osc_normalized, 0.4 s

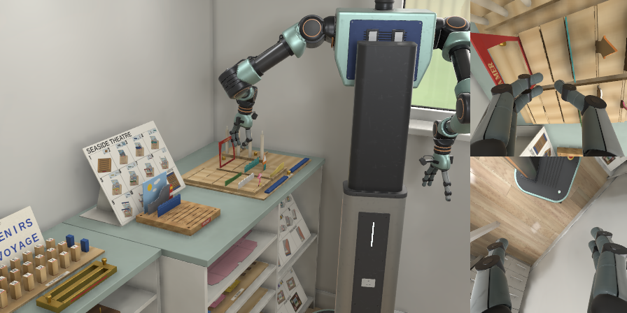R 94 -254 70, 0 0 -100, 94 34 0, 126, tips 0 -75 146, 12 74 147, -12 74 147. L 356 525 131, 10 14 -99, -60 -78 -17, 17, tips 0 18 145, 12 -17 146, -12 -16 147. Base. Camera -2002 230 882, 94 13 -32, 13 -99 0

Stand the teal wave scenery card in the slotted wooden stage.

[0.000, 0.000, 0.000, 0.000, 0.000, 0.000, -1.00, 0.000, 0.000, 0.000, 0.000, 0.000, 0.000, 0.000, 0.000, 0.000, 0.041, -0.196, -0.157, -0.064, 0.030, 0.321, 0.65, 0.000, 0.000, 0.000, 0.000, 0.000, 0.000, 0.000, 0.000, 0.000, 0.000, 0.000, 0.000]
